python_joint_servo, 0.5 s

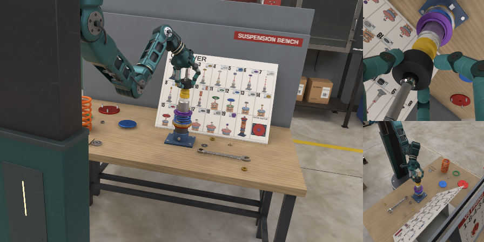R joints 9 42 92 -33 -92 -128, 638 -149 287, 32 -4 -95, -34 93 -16, 49, tips 0 -37 153, 21 12 149, -33 19 153. Torso joints 655. Base. Camera -758 -543 692, 89 25 -37, 30 -95 9
arm.servo_j([0.158, 0.727, 1.611, -0.581, -1.601, -2.243])
arm.gripper.move(0.049)
arm.move_thumb(0.000, -0.037, 0.153)
arm.move_index(0.021, 0.012, 0.149)
arm.move_middle(-0.033, 0.019, 0.153)
torso.move(0.655)
base.move(0.000, 0.000, 0.000)

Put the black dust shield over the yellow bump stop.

arm.servo_j([0.158, 0.687, 1.589, -0.581, -1.547, -2.207])
arm.gripper.move(0.035)
arm.move_thumb(0.000, -0.028, 0.150)
arm.move_middle(-0.020, 0.012, 0.149)
